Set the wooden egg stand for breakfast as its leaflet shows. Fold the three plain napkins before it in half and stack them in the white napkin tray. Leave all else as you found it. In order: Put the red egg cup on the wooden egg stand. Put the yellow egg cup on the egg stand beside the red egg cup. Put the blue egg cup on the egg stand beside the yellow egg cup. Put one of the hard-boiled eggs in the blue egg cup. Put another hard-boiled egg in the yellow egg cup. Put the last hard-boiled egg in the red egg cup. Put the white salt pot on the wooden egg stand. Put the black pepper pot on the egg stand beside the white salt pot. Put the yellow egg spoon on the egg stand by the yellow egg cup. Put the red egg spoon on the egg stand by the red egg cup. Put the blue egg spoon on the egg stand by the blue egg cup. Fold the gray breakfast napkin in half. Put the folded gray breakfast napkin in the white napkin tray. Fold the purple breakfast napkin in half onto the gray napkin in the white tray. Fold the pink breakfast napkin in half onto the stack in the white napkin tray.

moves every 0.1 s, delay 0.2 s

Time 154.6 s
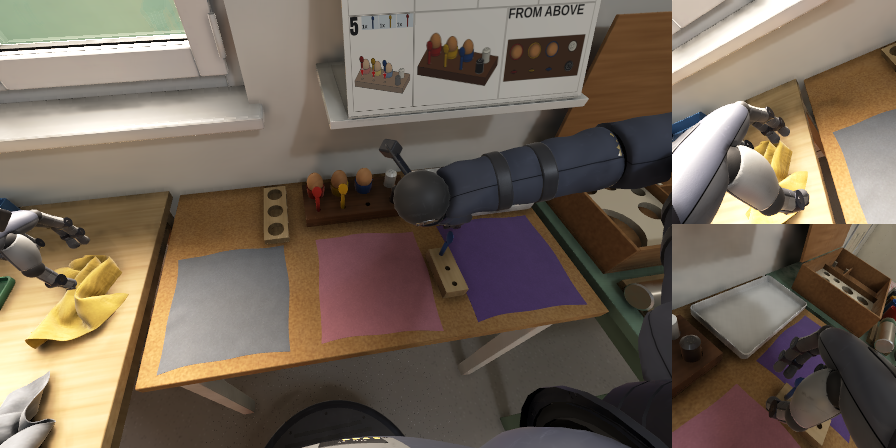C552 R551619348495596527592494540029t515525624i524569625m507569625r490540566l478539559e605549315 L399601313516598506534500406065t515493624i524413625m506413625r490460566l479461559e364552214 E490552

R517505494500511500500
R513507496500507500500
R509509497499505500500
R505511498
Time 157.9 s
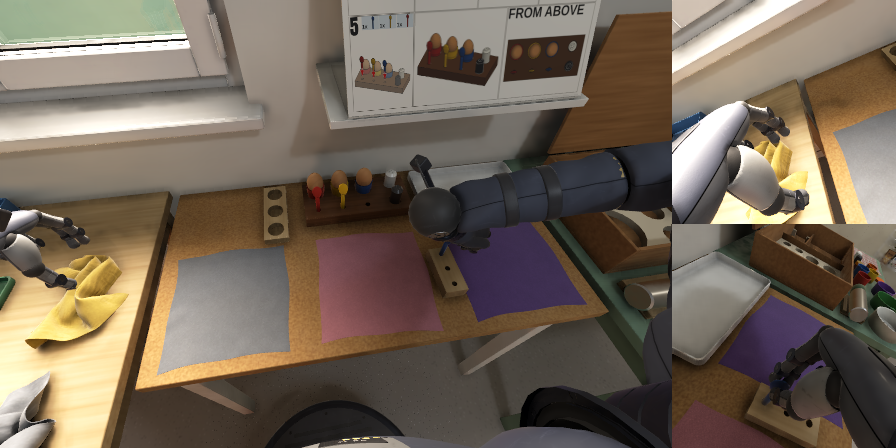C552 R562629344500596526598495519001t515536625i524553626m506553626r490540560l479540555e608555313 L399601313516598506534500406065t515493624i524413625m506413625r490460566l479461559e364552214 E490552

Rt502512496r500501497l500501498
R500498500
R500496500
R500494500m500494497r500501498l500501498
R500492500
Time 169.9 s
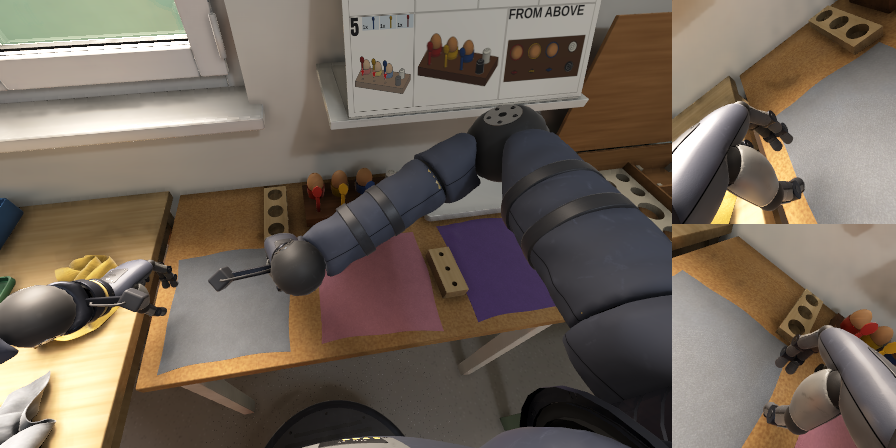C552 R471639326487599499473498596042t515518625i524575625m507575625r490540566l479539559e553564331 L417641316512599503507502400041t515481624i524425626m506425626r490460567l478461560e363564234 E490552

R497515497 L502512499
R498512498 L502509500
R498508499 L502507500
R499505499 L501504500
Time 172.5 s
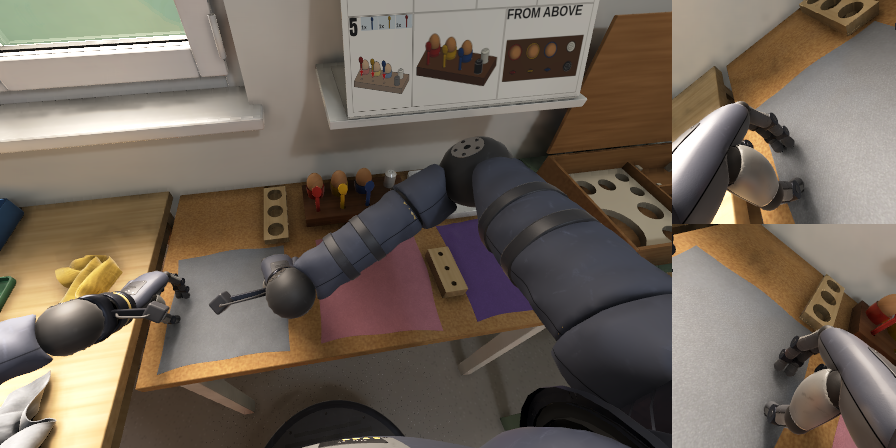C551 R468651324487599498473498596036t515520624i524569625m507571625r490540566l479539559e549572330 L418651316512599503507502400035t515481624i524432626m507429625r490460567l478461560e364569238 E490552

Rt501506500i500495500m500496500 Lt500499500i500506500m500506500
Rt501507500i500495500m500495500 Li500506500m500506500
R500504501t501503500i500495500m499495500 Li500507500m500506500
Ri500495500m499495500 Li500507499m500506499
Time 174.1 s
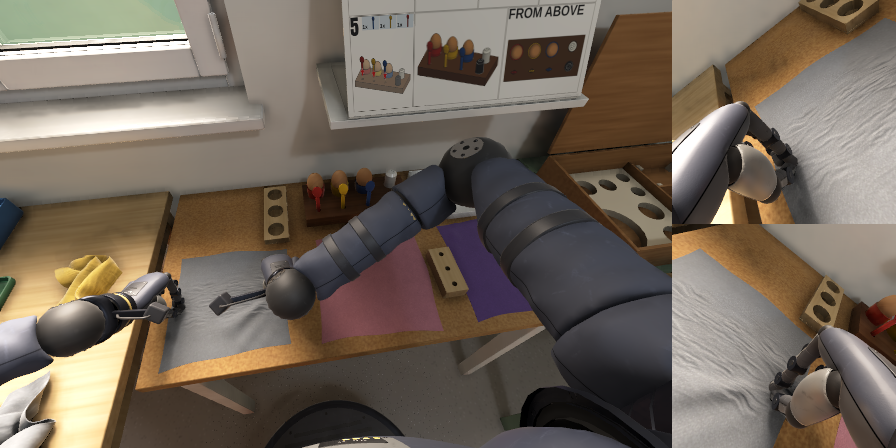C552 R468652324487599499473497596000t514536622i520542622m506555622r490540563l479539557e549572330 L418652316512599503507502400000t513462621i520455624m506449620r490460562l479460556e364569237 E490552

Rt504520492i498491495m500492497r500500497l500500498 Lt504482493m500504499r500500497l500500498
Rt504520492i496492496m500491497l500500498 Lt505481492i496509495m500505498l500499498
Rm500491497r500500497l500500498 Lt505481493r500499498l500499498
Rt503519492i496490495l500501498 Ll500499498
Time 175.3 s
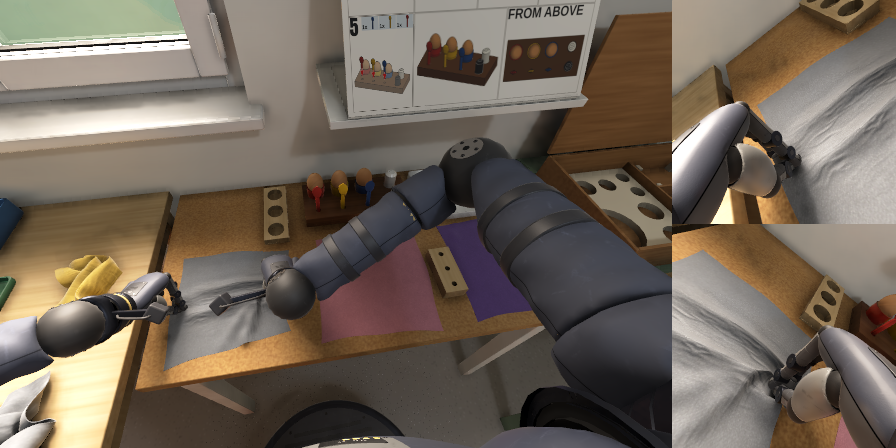C552 R468652324487599499473497596000t514541621i523545624m505550622r490542556l478542551e549572330 L418652316512599503507502400000t514457621i524457623m505451622r490457556l478458551e364569237 E490552

R501501500 L500500500
R501500500 L500499500
R501497500 L500496500
R500494500i496488494 L500493500
R500490500 L500491500
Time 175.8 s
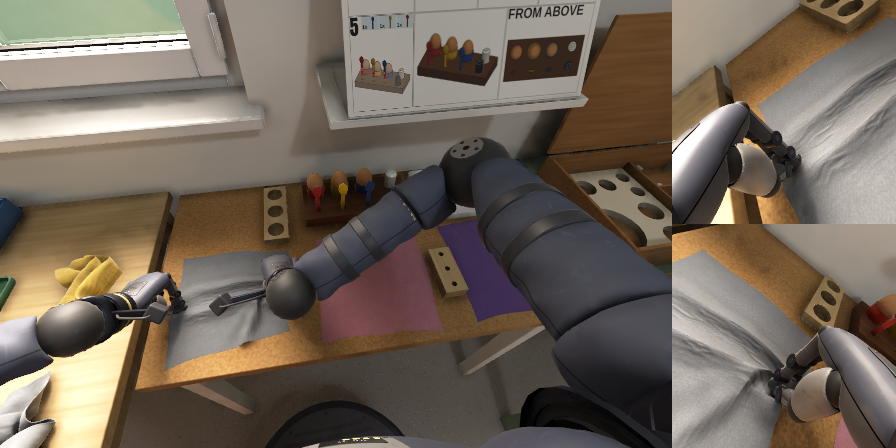C552 R468651324487599499473498596000t514541621i523545624m505550623r490543556l478542551e549571330 L418651316512599503507502400000t514457621i524457623m504451622r490457556l478458551e364568237 E490552

R500489500 L501489500
R500490500t504518492m500495498 L501490500
R500492500 L500493500
R500495500 L500495500i496505497
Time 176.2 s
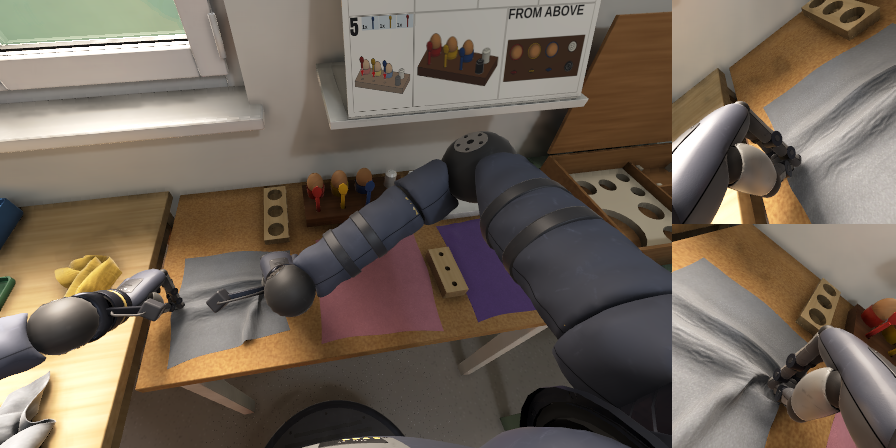C552 R468647324487599499473498596000t514542621i523546624m505547621r490543556l478542551e550569330 L418647316512599503507502400000t514457621i524457623m504451622r490457556l478458551e363567236 E490552

R500498500i497491495
R500499500 Lt503490496i497503498m501503498r500499498l500499498
Rt503515494i496494496m501496498r500501499l500501499 Lt503498500i499501499m501500500
Rt502506498i497498499m501499500r500501498l500501498 Lt501507502i502498501m501496502
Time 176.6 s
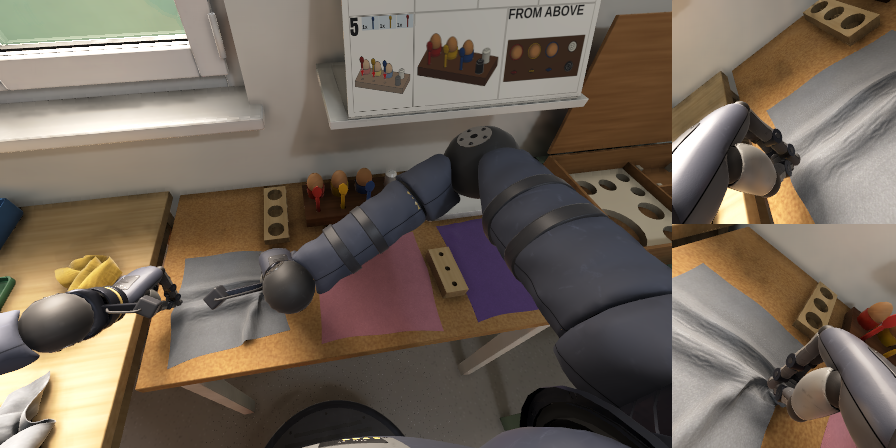C552 R468645324487599499473498596000t515544621i525545624m505547622r490543556l478542551e550568331 L418646316512599503507502400000t513457621i522454624m504451622r490457556l478458551e363566235 E490552

Rt500496501i498501501m501503502 Li502498501r500501502l501501501
Rt499493502i500501501m500505503r499500500l500499500 Li501498501r500501501
Rm500504502r500499503l501499503 Lt501507502i501491503m500501498r500501502
Rt500496501r500498504l501498504 Lt500517503i501477504m499510485r500501502l500501501
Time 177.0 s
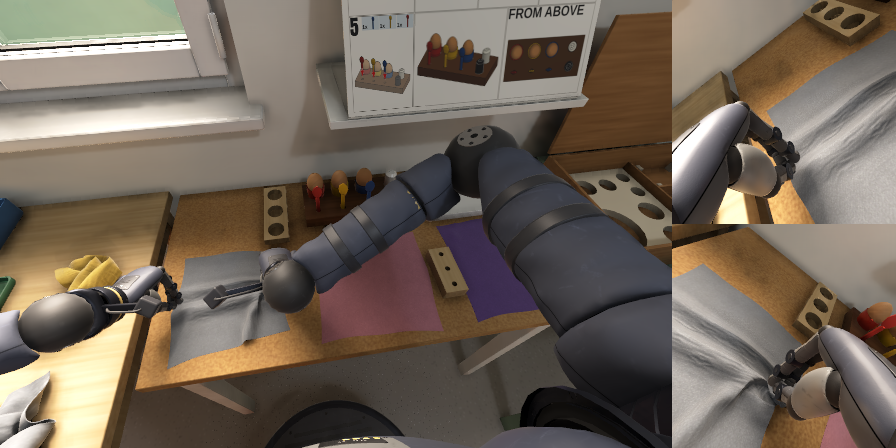C552 R468645324487599499473498596000t515542622i524549625m506549623r490544554l478543549e550568331 L418646316512599503507502400000t514462623i524451625m506447624r490457555l478458550e363566235 E490552

Rr500498504l501499504 Lt500533503i498459502m499513467r500501504l501502502
Lt501538500i494458498m499507459r500502507l501502505
Rr500500502 Lt501532497i493470496m501500471r500501505l501502506
Rt501501500i499499499m500499499r500500501 Li495480495m501496484l500501504
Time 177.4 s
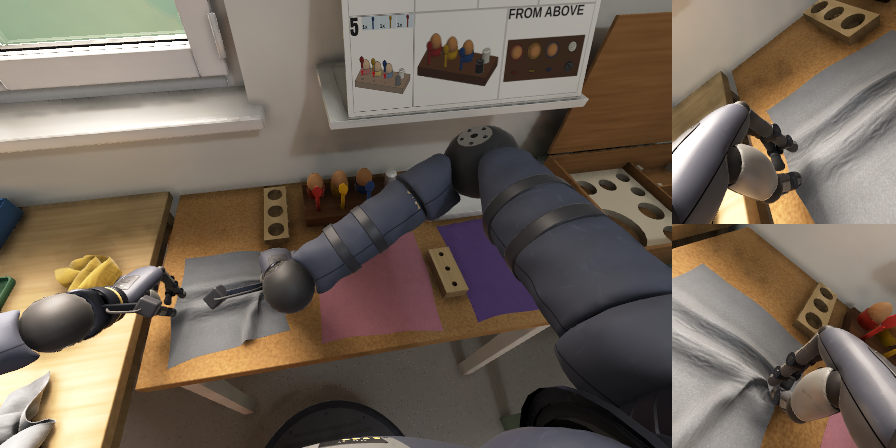C552 R468645324487599499473498596000t515537623i524549625m506553625r490542559l479541553e550568331 L418646316512599503507502400032t514487627i524421630m504460598r490458559l479460552e363566235 E490552

Rl500499501 Lt500508498i496487496m501498494r500500502
Lt500503499m501499497l500500502
Lr500500502
Rt500495502i501508503m500498498 Li499500500r500500502l500500502
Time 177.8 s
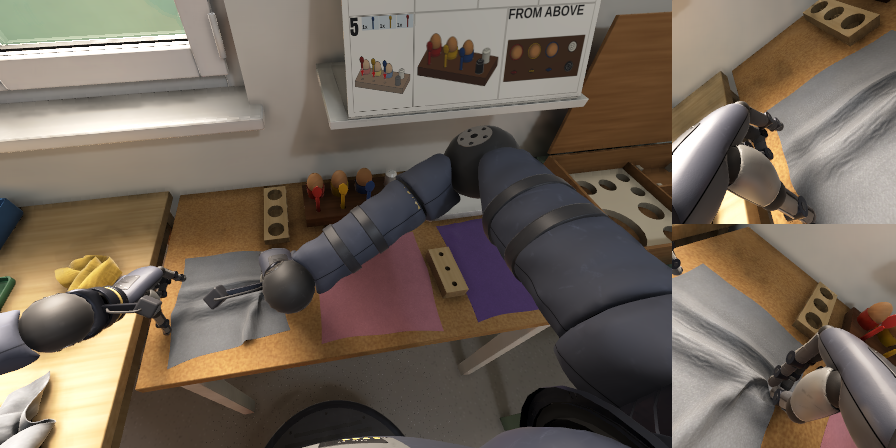C552 R468645324487599499473498596000t515537623i523549625m506552624r490541560l478540554e550568331 L418646316512599503507502400070t515512623i516395624m506456575r490459563l479461557e363566235 E490552

Rt499482504i501524505m499490485r500500501
Rt499466503i497541503m499487467r500500502l501500502
Rt500461499i495541498m500494458l501499503
Rt501471497i494527496r500500502l501499504
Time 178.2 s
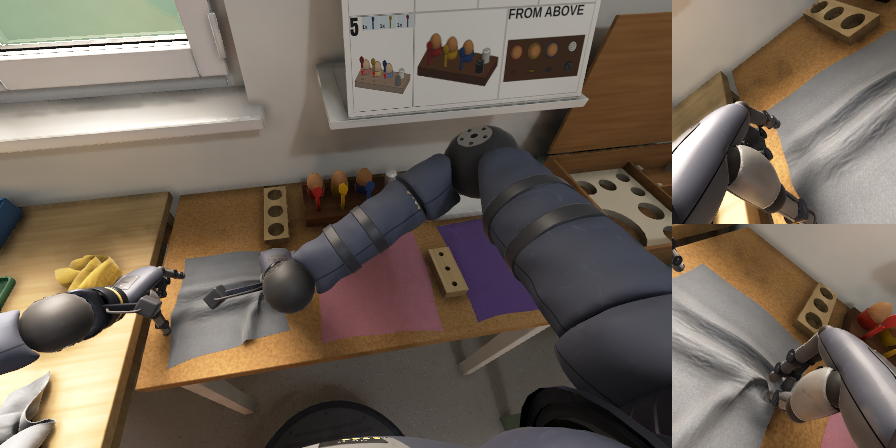C552 R468645324487599499473498596013t515526626i524565629m505544614r490541561l478540555e550568331 L418646316512599503507502400072t515512623i515394624m506456575r490459566l479461559e363566235 E490552

Rt501481496i495519495m501503487r500500502
Ri496512497m501502497r500500502
Rt500496499m501502497r500500502
Ri499503499
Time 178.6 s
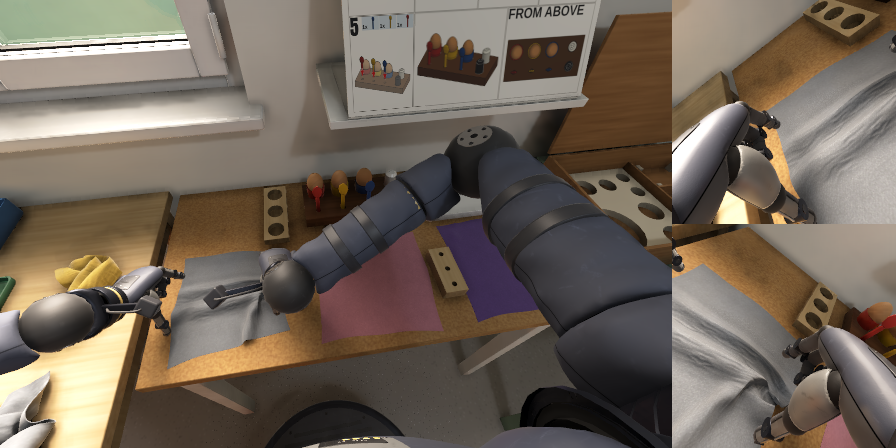C552 R468645324487599499473498596066t515490624i517600626m506541577r490541564l479539559e550568331 L418646316512599503507502400072t515512623i515395624m506456575r490459566l479461559e363566235 E490552

Rm500501498r500499501
Rr500499501
Rt500501501i500498501 Lt500495501i500502500
Rt500509502i500490502 Lt500485502i500510502
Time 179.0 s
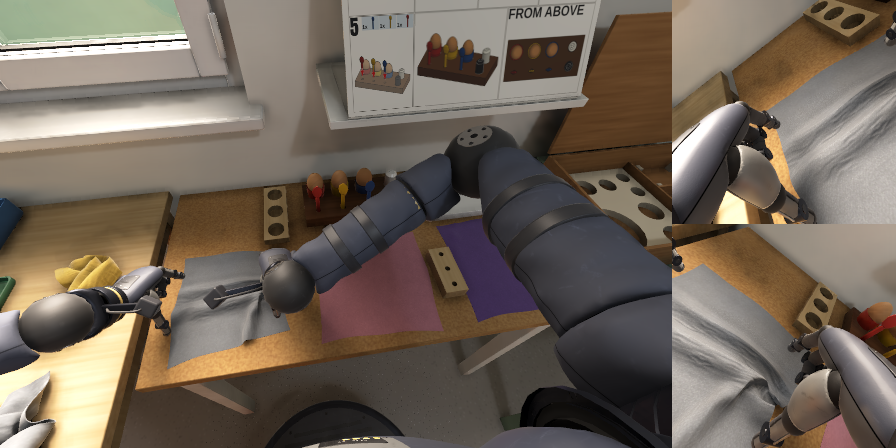C552 R468645324487599499473498596072t515488623i515606624m506543575r490541565l479539559e550568331 L418646316512599503507502400072t515512623i515395624m506456575r490459566l479461559e363566235 E490552

R500500501t500513501i500489501 Lt500484501i500512501
R500500501499502501500t500513501i500487501 L501500501500499499500t500496501i500505501
R500501502499503502500i499495500 L502500501500498499500t500493501i500511501m500500498r500500499l500500499e500497505
R499501503499504503500i499495500 L503500501500498498500t500497500i500505500m500500499r500501500l501500500e500498504
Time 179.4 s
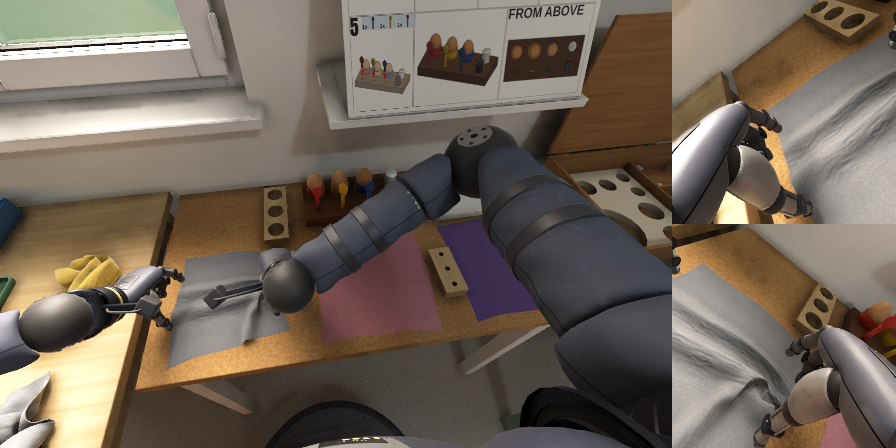C552 R468645324487599499473498596057t515497625i516595625m506543574r490540566l479539559e550568331 L418646316512599503507502400051t515497625i515406625m506456575r490459566l479461559e363566235 E490552

R499501503499504504500i499500500 L503500501500498498500t500500499i500503500m500500501
R499501503499504504500t500503500i501489500m500500499r500500499 L503501500500497498500t500501499i500500499m500500501l500500501
R499501503499504503500t500502500i501499500m499500500r500500501 L503500501500497498500t500499500i500504500
R500501502499503502500t500509500i501492500m500500499r500500499l500501499 L503501501500497497500t500485500i501516500m500500497r500499498l500499498
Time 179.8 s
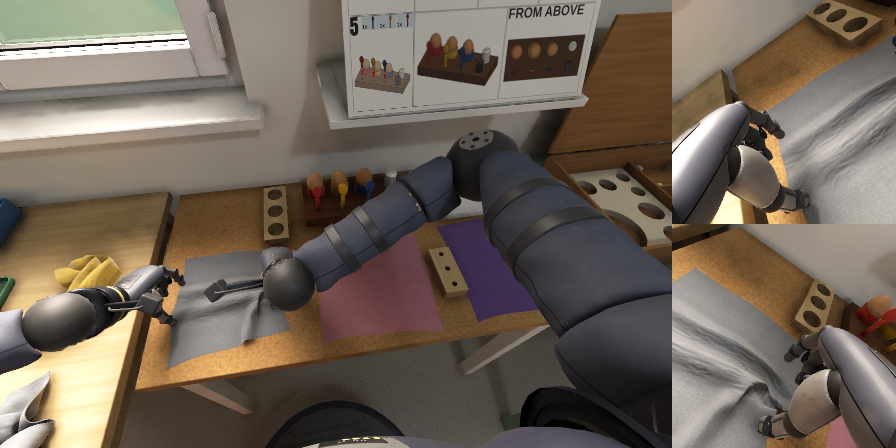C552 R467646325482598498479498598048t515503625i515590626m506543574r490540566l479539559e551570330 L420646316515599503511502401048t515496625i515411626m506456574r490460566l479461559e363566237 E490552

R500500501t500500499i500504500m500500501r500500501l500500501 L503501501500497497500t500499500i500499500m500500499r499500500l501500500
Rt500498500l500500501 L503501500500498498500m500500501
R500500500 L503501500500498499500l500500501
L502500500500498499500m500500501r500500501
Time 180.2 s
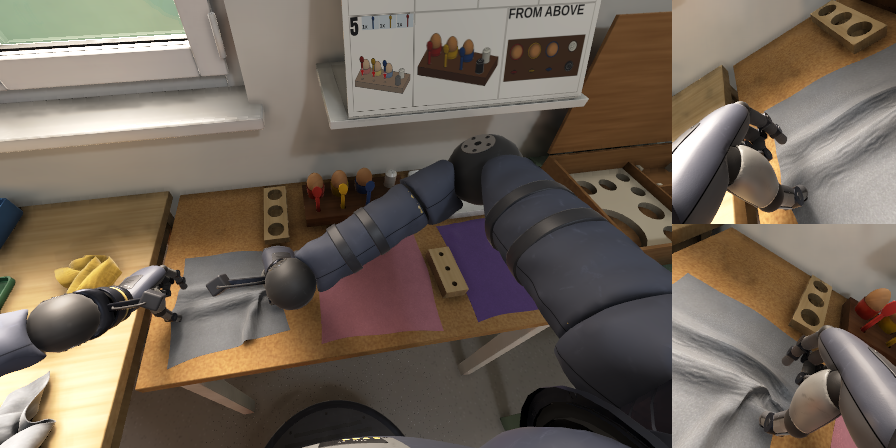C552 R467646326480598497483499598041t515508624i516585626m506543574r490540566l479539559e552571330 L421646317519598504515501401039t515490625i515417626m506456573r490460565l479461559e364567237 E490552

hold
L501500500
hold
L500500500
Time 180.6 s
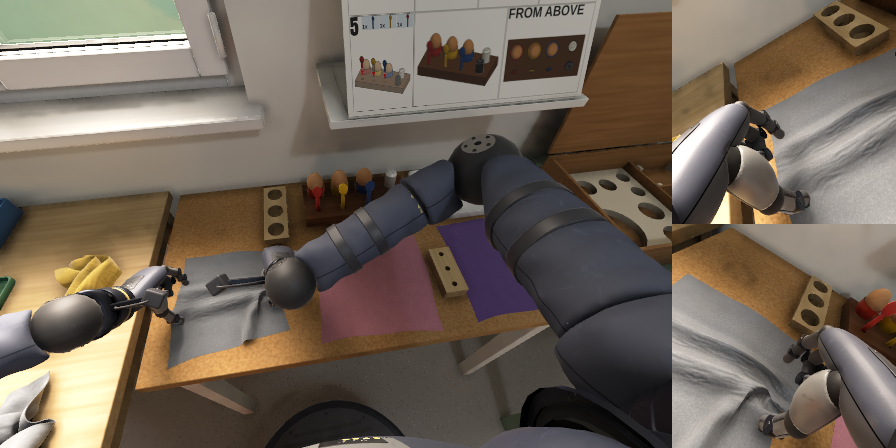C552 R467646326480598497482499598046t515505625i515588626m506543575r490540566l479539560e552571330 L422646317520598505517501401046t515495625i515411625m506456574r490460566l479461559e364567238 E490552

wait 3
R500501500 L500501500
R500502500 L500502500
R500504500 L501504500
R500505500 L501505500
R500507500 L500506500
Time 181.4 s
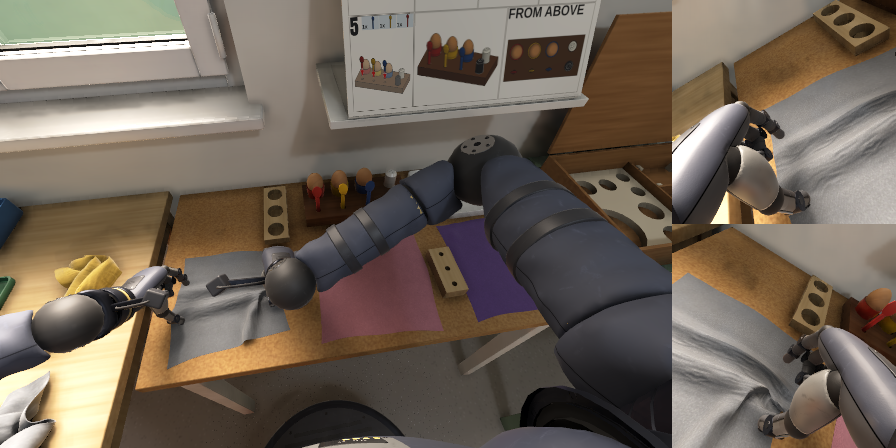C552 R467647326480598497482499598046t515505625i515588626m506543575r490540566l479539560e552571330 L422647317520598505517501401046t515495625i515411625m506456574r490460566l479461559e364568238 E490552

R500508500 L499507500
R500508500 L500508500
R500506500 L500507500
R501505500 L500505500
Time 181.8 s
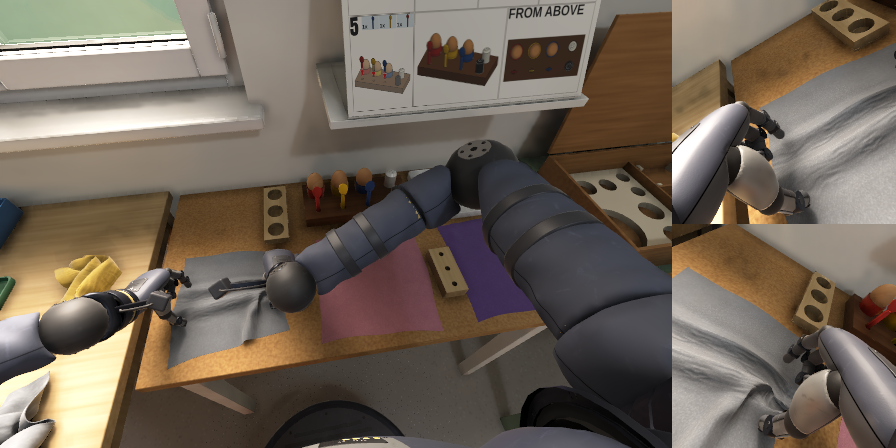C552 R467650326480598498482499598046t515505625i515588626m506543575r490540566l479539560e551573329 L422650317520598505517501401046t515495625i515411625m506456574r490460566l479461559e364569239 E490552

R501504500 L500503500
hold
hold
R500503500500501500500t499504500i500495500 L500503500t500495500i500506500
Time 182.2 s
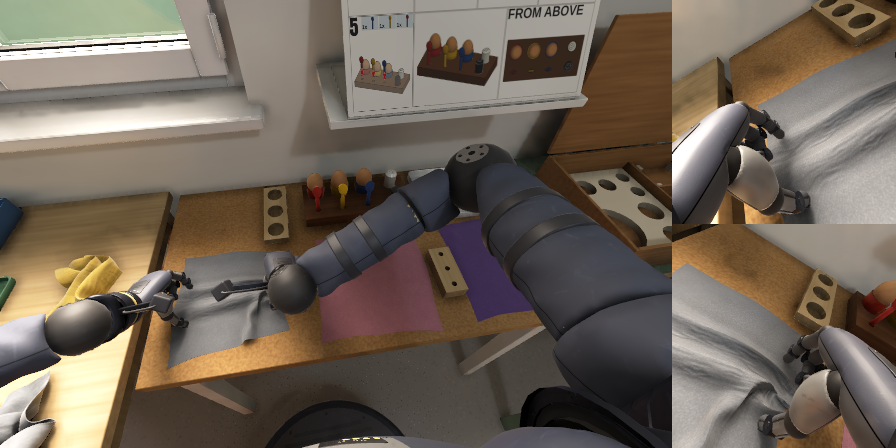C552 R467651326479598497482499598046t516505625i515588626m506543575r490540566l479539560e551574330 L422651317520598504517501401046t515495625i515411625m506456574r490460566l479461559e364570240 E490552

R500503500499501500500t499511500i499489500 L500503500499500499500t500489500i500512500
Ri500489500 Li500512500
Rt500510500i500490500 L500503500t500489500i500505500
Rt500501500i500498500m500500499 Lt499491500i500505500
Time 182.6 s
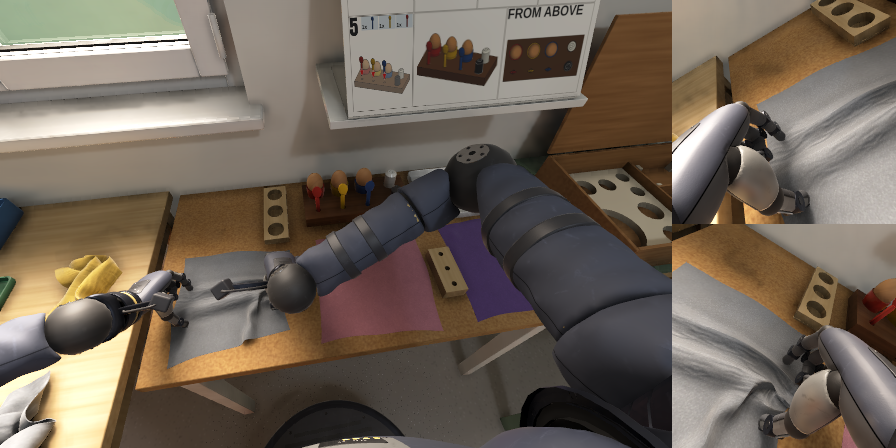C552 R467651326479598496483500599040t515509625i515584626m506543575r490540566l479539560e551574330 L422651317521598503517500401040t515492625i515417626m506456574r490460566l479461559e364569240 E490552

Rt501511499i501490499m500500497r500500498l500500498 Lt500491500i500505500
Rt501519497i502482497r500500497l501500497 Lt500497500i500505500
Rt501523496i502478496m500500497r500500497 Lt500496500
Rt501523495i502481495m500500497r500500497l501501497
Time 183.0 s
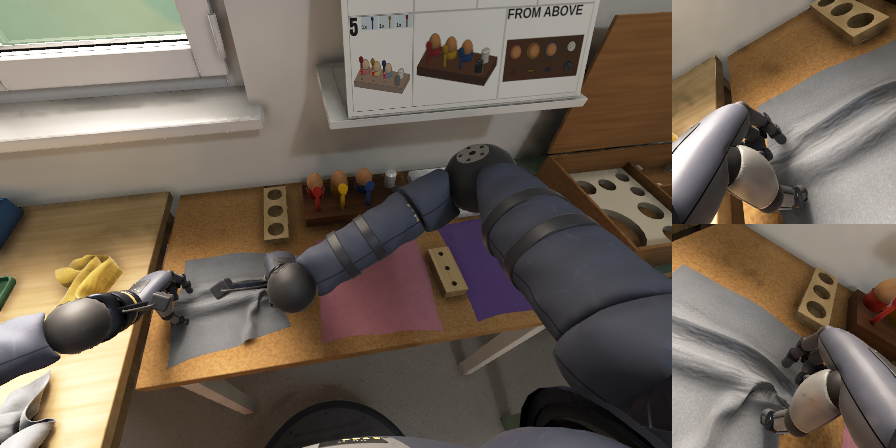C551 R467651326479598496483500599032t515513625i515577625m506544573r490540565l479539559e551574330 L422651317521598503517500401035t515489625i515421626m506456574r490460566l479461559e364569240 E490552

Rt500513498i500491498m500500497r500500497
Rt500503501i500499501m500500497r500500497l500500498
Rt499495503i499505503m500500497r500500497l500500498
Rt499494502i499505502m500500497
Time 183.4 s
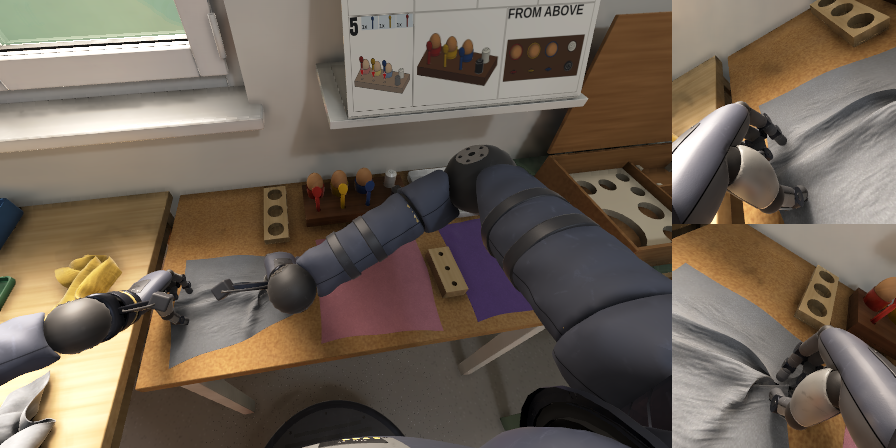C552 R467652326479598496483500599001t517535621i517557622m506543569r490540562l479540555e551574329 L422651317521598503517500401036t515490625i515422626m506456574r490460566l479461559e364569239 E490552

Rt499496501i499502501m500501499r500501499l500501499 Lt500497499i501504499
Rt499498501l500501500 Lt500488499i501513498m500500498r500499498l500500498
Rt499497501i499501501m500500502r500501501l500500501 Lt501480497i502520496m500500497r500500497
Lt501475496i502520495m500500497r500500497l501500497
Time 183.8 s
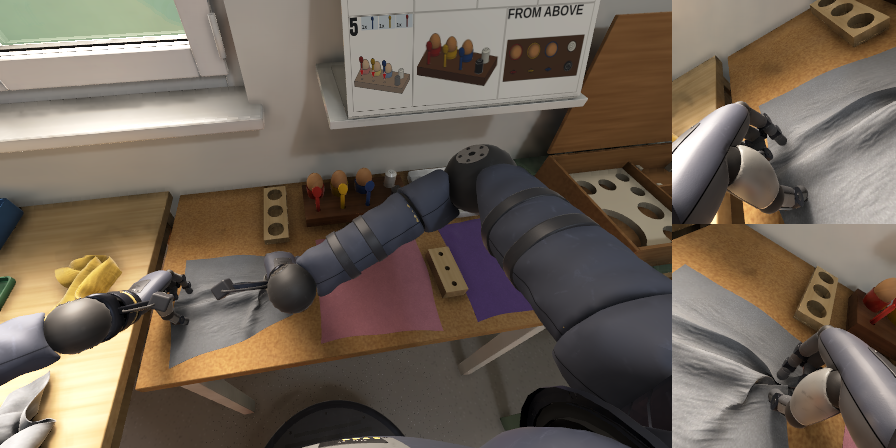C552 R467652326479598496483500599004t516533623i516561624m506544566r490541559l479540554e551574330 L422651317521598503517500401035t515490624i515424625m506456574r490460566l479461559e364569239 E490552

Rm500500503r500500502l500499502 Lt501476496i501514496m500500497r500500497
Lt500490499i500505500m500500497r500500497l501499498
Rm500500503r500500502l500500502 Lt499500501i499498502m500500497r500500497l501499498
Lt499504502i499494503m500500497r500500497l500500498
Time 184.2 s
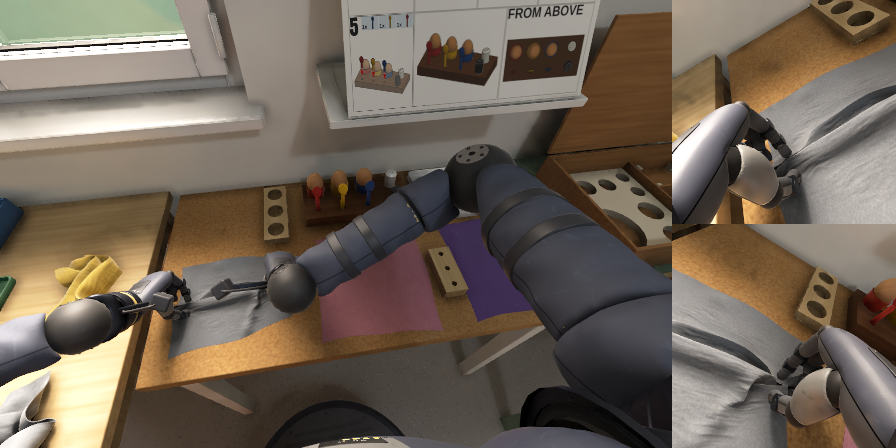C552 R467651326479598496483500599005t516532623i516560624m506544569r490541561l478540555e551574329 L422652317521598503517499401002t516469622i517446620m506456570r490460562l479461556e364569239 E490552

Rm500500502r500500502l501500502 Li499496502m500500497l500500498
Ri499502501 Lm500499498r500499499l500499498
Rm500500501 Lt499512502i499486502m500500504r500500504l500501504
Rm500500501 Lt498517502i499484502l500501504
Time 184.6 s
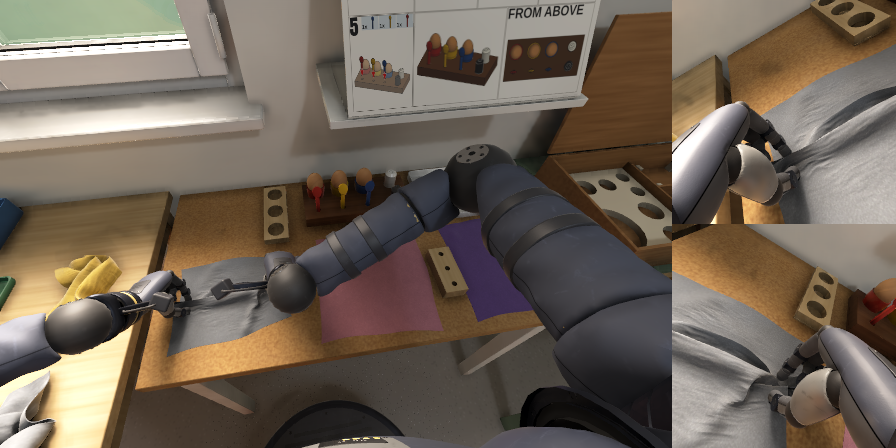C552 R467651326479598496483500599005t516532623i516560624m506544571r490541563l479540557e551574329 L422651317521598504517500401005t516469623i516441624m506456566r490460559l479460554e364569239 E490552

Lt498519502i499485501
Rt500499501r500499501 Lt498516501i499488501m500500502r500500502l500500502
Lt499514500m500500504r500500502
Li500495500r500500502l500500502
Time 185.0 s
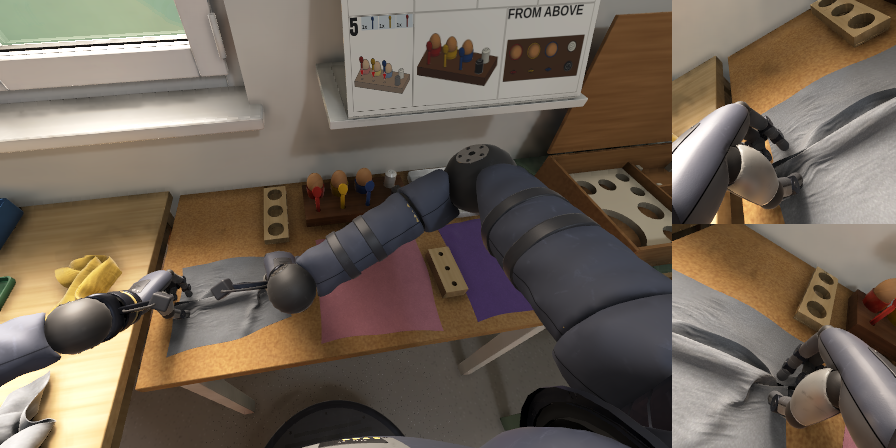C552 R467651326479598497483500599006t515531623i516560625m506544572r491541564l479539558e551574329 L422651317521598504517500401022t515479624i515426625m506456571r490460563l478461557e364569240 E490552

Ri500501500 Li500496500
Li500497500l501500501
Rm500500501 Lt499503501i500498500
Rt499492502i499508502l500500501 Lt499502501
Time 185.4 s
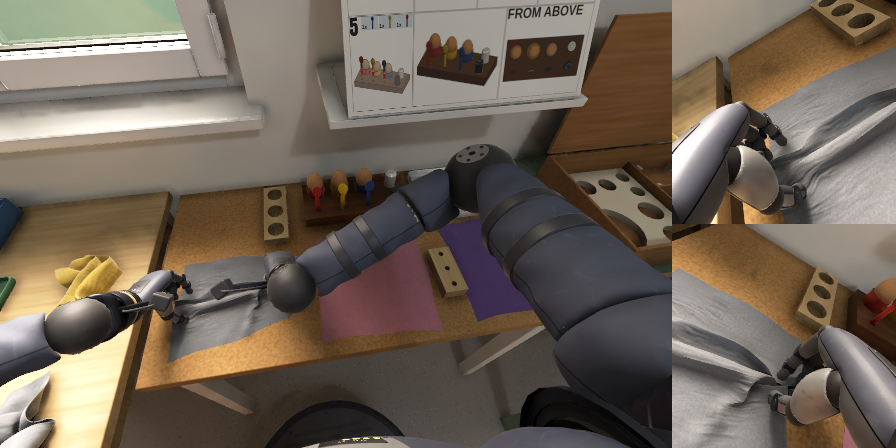C552 R467651326479598496483500599005t516532624i516561625m506544572r491540565l479539558e551574330 L422651317521598504517500401032t515487624i515423625m506456574r490460566l479461559e364569240 E490552

Rt499474503i499527503m500500501r499500501 Lt499501501i500499500
Rt499459500i498541500m500500501l500500501 Lt499499500i500502500
Rt500461498i500540497r500500501 Lt499499500i500503500
Rt500468493i501533492 Lt499498500i500503500
Rt500479493i502520493 Lt499497500
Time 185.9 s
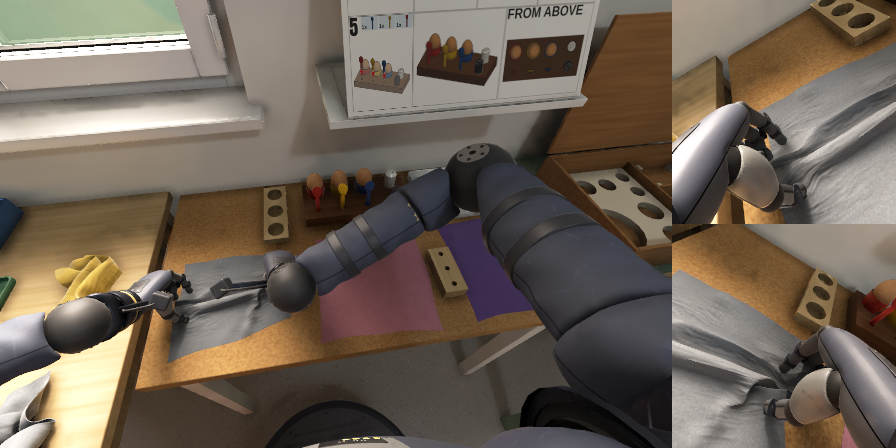C551 R467651326479598496483500599047t515504627i514589628m506544574r490540565l479539559e551574330 L422651317521598503517500401032t515486625i515423625m506456574r490460566l479461560e364569240 E490552

Rt500485494i501506498 Lt499496500
Rt500498499i500497501 Lt499495500
Rt500507503i499494503 Lt499494500i500502500
Rt499510504 Lt499494500
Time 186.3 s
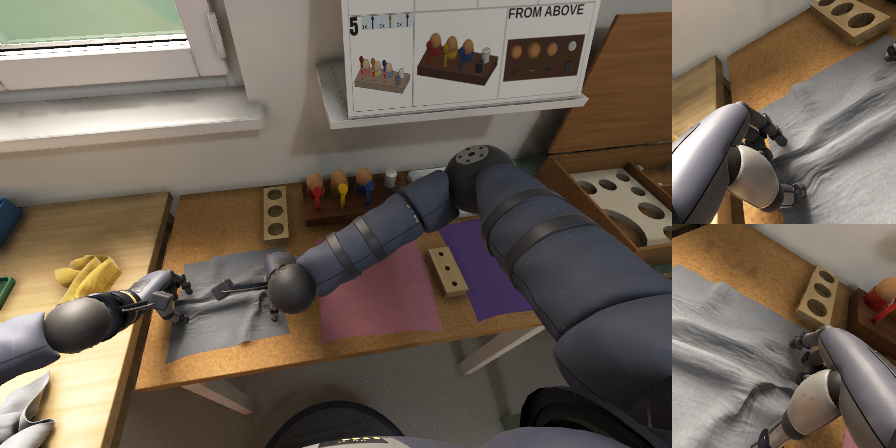C552 R467652326479598496483500599085t515477619i516612621m506544574r490540566l479539559e551574329 L422651317521598503517499401031t515486625i515424625m506456574r490460566l479461560e364569240 E490552

Lt499494500
Rt500503501i500499500 Lt499493499
L499503501
Lt500492499
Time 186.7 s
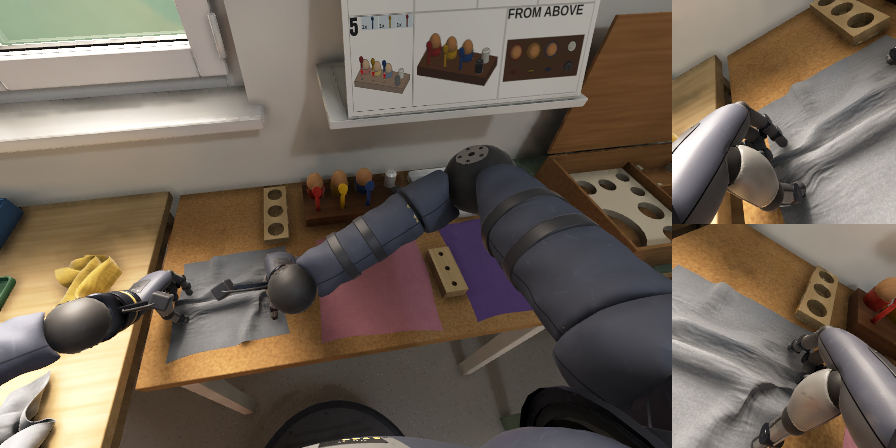C552 R467652326479598496483500599073t515486623i515605624m506544574r490540566l479539559e551574330 L422651317521598503517499401029t515485625i515425625m506456574r490460566l479461560e364569240 E490552

Ri500503499
Lt500492499
Ri500504498
hold
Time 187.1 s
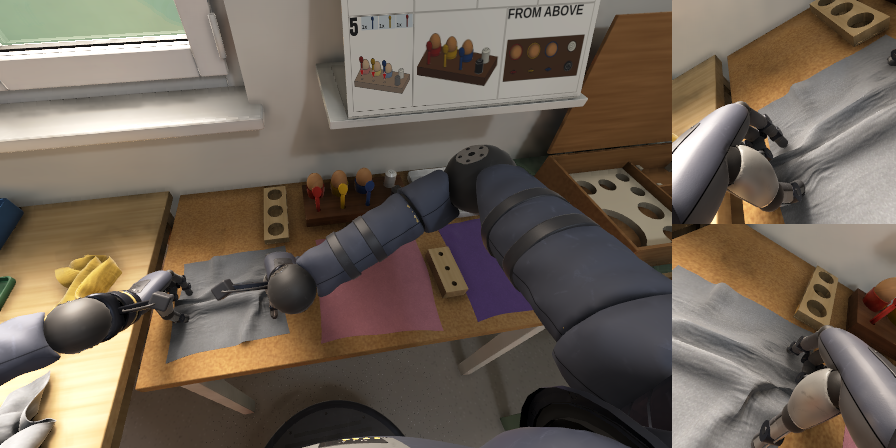C552 R467652326479598497483500599071t515487623i515604624m506544574r490540566l479539559e551574330 L422651317521598503517499401027t515483624i515425625m506456574r490460566l479461560e364569240 E490552

hold
Ri500504498
Li499499500
Ri500505498
hold
Ri500505498
Lt500497500
Rt500501500i500502499
Ri500501500 Li500498500
